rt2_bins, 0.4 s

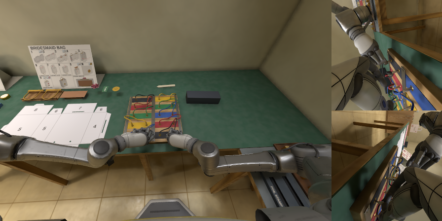R 490 -65 48, 88 -1 -48, 1 100 0, 0, tips 18 42 123, 20 57 124, 7 49 67, -11 47 61. L 481 88 81, 86 -13 -48, 15 99 -1, 19, tips 16 -26 122, 17 -76 124, 6 -47 80, -11 -44 71. Base. Head -2 49. Camera 132 -3 629, 66 -3 -75, -4 -100 0

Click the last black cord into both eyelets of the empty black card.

0 126 128 127 128 128 128 254 128 128 128 128 128 128 128 128 128 128 128 128 128 128 128 128 128 128 208 128 128 128 128 128 128 128 128 128 128 128 128 128 128 128 128 128
